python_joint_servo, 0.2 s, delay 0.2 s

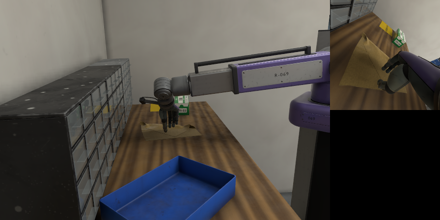R joints 52 83 127 -40 -88 98, 325 -555 43, -4 -2 -100, -84 -54 5, 30, tips 15 26 122, 21 70 123, 4 71 122, -12 70 120, -28 72 108. Torso joints 673. Camera 1093 163 423, -70 -66 -28, -68 73 -3
arm.servo_j([0.913, 1.449, 0.127, -0.690, -1.535, 1.717])
arm.gripper.move(0.030)
arm.move_thumb(0.015, 0.026, 0.122)
arm.move_index(0.021, 0.070, 0.123)
arm.move_middle(0.004, 0.071, 0.122)
arm.move_ring(-0.012, 0.070, 0.120)
arm.move_little(-0.028, 0.072, 0.108)
torso.move(0.673)

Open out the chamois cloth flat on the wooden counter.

arm.servo_j([0.924, 1.452, 0.141, -0.643, -1.724, 1.944])
arm.move_thumb(0.015, 0.025, 0.122)
arm.move_middle(0.004, 0.070, 0.123)
arm.move_ring(-0.012, 0.071, 0.119)
arm.move_little(-0.027, 0.073, 0.108)
